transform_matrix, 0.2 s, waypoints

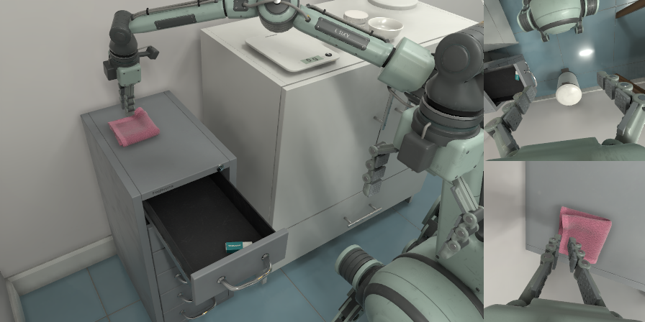R 540 -758 691, 0 -27 -96, 2 96 -27, 16. L 407 -5 870, 0 0 -100, 0 100 0, 116. Camera 809 192 1283, -43 -64 -63, -84 54 2
right matrix: -1.000 0.016 0.000 0.540 0.016 0.962 -0.274 -0.758 -0.005 -0.274 -0.962 0.691; gripper: 0.016
left matrix: -1.000 0.000 -0.001 0.407 0.000 1.000 0.000 -0.005 0.001 0.000 -1.000 0.870; gripper: 0.116

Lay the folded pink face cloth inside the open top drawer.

right matrix: -1.000 0.015 -0.002 0.550 0.015 0.965 -0.261 -0.724 -0.002 -0.261 -0.965 0.708
left matrix: -1.000 0.000 -0.001 0.407 0.000 1.000 -0.001 -0.005 0.001 -0.001 -1.000 0.870
